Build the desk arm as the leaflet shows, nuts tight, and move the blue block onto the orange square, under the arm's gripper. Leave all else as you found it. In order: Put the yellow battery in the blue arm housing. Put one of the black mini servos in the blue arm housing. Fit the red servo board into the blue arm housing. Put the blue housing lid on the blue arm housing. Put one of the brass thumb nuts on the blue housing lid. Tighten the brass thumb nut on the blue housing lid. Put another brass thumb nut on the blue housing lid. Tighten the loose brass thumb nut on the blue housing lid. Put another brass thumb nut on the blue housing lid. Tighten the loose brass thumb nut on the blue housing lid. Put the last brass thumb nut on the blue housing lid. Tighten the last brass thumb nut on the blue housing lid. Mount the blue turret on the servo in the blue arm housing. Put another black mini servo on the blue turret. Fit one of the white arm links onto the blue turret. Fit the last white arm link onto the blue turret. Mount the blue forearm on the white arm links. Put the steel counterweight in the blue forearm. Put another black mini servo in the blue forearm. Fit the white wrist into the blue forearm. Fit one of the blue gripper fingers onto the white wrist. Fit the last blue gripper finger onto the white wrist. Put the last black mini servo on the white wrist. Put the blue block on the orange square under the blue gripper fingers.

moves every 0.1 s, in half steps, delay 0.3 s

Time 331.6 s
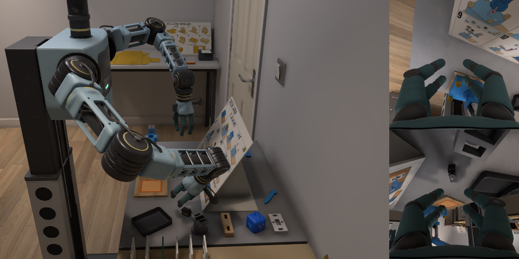C526 R496681487457582538434500425035t518474631i519526631m481526631r481475631e466606422 L495666583500600500541500409031t518524631i519476631m481476631r481524631e459576641

hold
R498498504
hold
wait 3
R500518498500484500500t500506500i500495500m500495500r500505500
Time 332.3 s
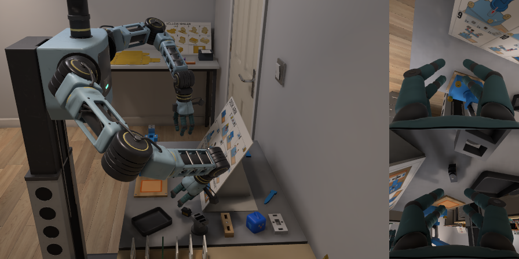C526 R496681488457582538434500425035t518474631i519526631m481526631r481475631e466606422 L495666583500600500541500409031t518524631i519476631m481476631r481524631e459576641

R504538496500472500500
R504548496500472500500t500506500m500495500r500505500
R504546496t500506500i500496500m500495500r500505500
R500532498500492500500t500506500i500496500m500495500r500505500
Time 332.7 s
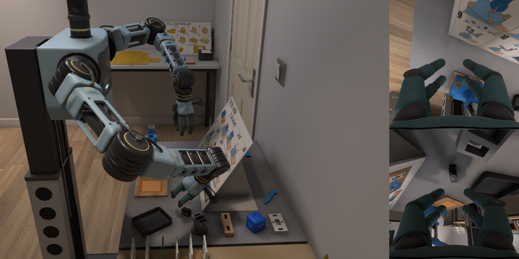C526 R497683488455582535439500421028t518478631i519523631m481523631r481478631e467607424 L495666583500600500541500409031t518524631i519476631m481476631r481524631e459576641

Rt500506500i500496500m500495500r500505500
Rt500506500i500496500m500495500r500505500
Rt500506500i500496500m500495500r500505500
Rt500506500i500496500m500495500r500505500
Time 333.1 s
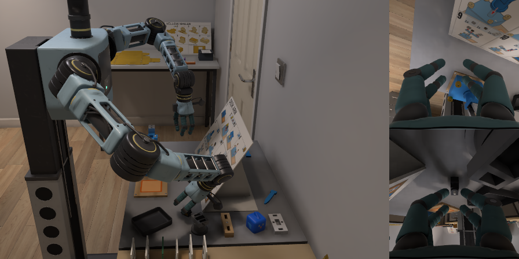C526 R497689487452582532445500416018t518485631i519519631m481518631r481483631e469610428 L495666583500600500541500409031t518524631i519476631m481476631r481524631e459576641

Rt500501499i500501500m500495500r500505500
Rm500495500r500505500
Rm500495500r500505500
Ri500499500m500495500r500505500
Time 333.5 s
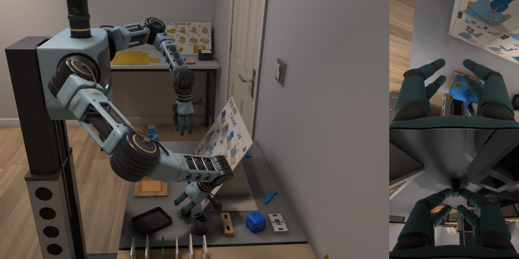C526 R497690487452582532445500416011t518490632i519517631m481512631r481489631e469610428 L495666583500600500541500409031t518524631i519476631m481476631r481524631e459576641

Ri500498499m500499499r500501499
Rt500507497i500488496m500491495r500509495
Rt500513494i500479491m500482489r500518489
Rt500517492i500475488m500477486r500523486
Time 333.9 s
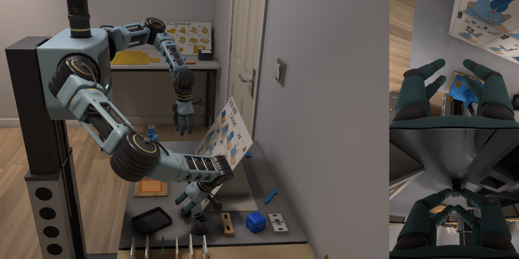C526 R497690487452582532445500416012t518489631i519518631m481508631r481493631e469610428 L495666583500600500541500409031t518524631i519476631m481476631r481524631e459576641

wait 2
R498464500500504500500t500515493
R496428502498510498500
R491388511498520498500
R480370527496530498500
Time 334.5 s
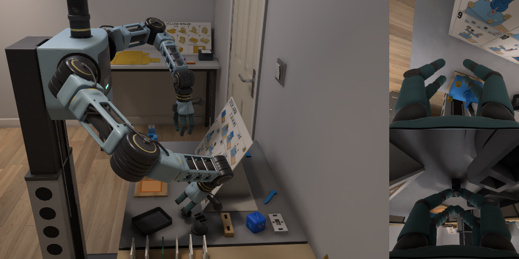C526 R497690487452582532445500416008t518491630i519515630m481505629r481495629e469610428 L495666583500600500541500409031t518524631i519476631m481476631r481524631e459576641

R468370554496536498500
R455382579496540498500
R445402603498540498500
R438418618498542500500
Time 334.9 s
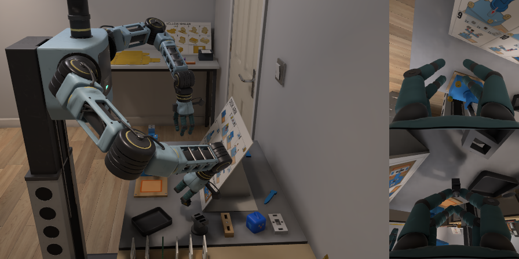C526 R496674489457583535436500423008t518491630i519515630m481505629r481495629e466602420 L495666583500600500541500409031t518524631i519476631m481476631r481524631e459576641

R434426626498542500500
R432430630498542500500
R432432630498542500500
R430434630498542500500
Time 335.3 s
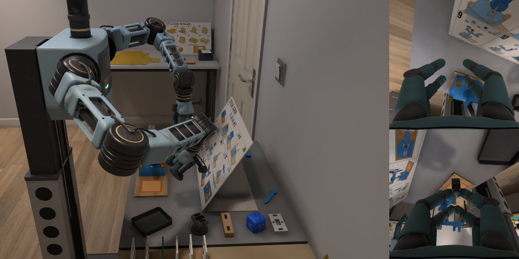C526 R489659505467585541421499438008t518491630i519515630m481505629r481495629e466600419 L495666583500600500541500409031t518524631i519476631m481476631r481524631e459576641

R432434630498542500500e565504578
R432434630498542500500e572502601
R429442632496542500500e575502619
R432460628496542500500e566510634
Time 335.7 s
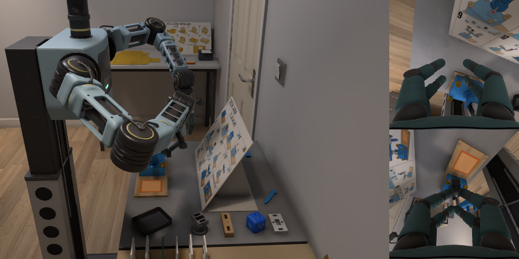C526 R480650522476586545411499455008t518491630i519515630m481505629r481495629e471601425 L495666583500600500541500409031t518524631i519476631m481476631r481524631e459576641

R441502608496540500500e544522621
R455540581498536500500e520534591
R471546546500526500500
R485532521
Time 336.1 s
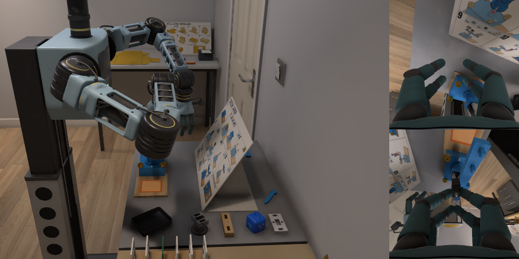C526 R469641545488588546402498478008t518491630i519515630m481505629r481495629e485602447 L495666583500600500541500409031t518524631i519476631m481476631r481524631e459576641

R494514504
hold
hold
hold
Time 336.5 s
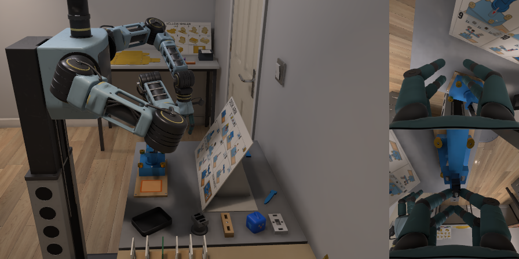C526 R465646553494588547400498491008t518491630i519515630m481505629r481495629e485605454 L495666584500600500541500409031t518524631i519476631m481476631r481524631e459576641

hold
hold
hold
R498500496
hold
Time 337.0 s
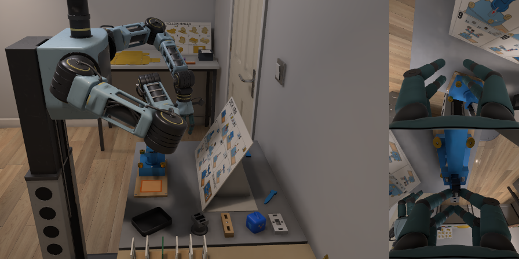C526 R465647553494588547400498492008t518491630i519515630m481505629r481495629e485606454 L495666583500600500541500409031t518524631i519476631m481476631r481524631e459576641

R498500496
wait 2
R498502498
R498508498
R498512498
R498514498
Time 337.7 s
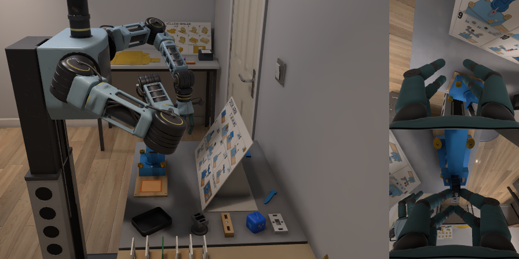C526 R465647553494588547400498492008t518491630i519515630m481505629r481495629e485606453 L495666583500600500541500409031t518524631i519476631m481476631r481524631e459576641

R498514498502500500500
R498514498
R498516498
R498512496
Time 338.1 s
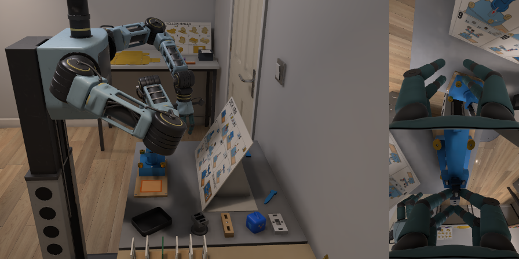C526 R465649553494588547400498492008t518491630i519515630m481505629r481495629e484607453 L495666583500600500541500409031t518524631i519476631m481476631r481524631e459576641

hold
hold
R498502498
hold
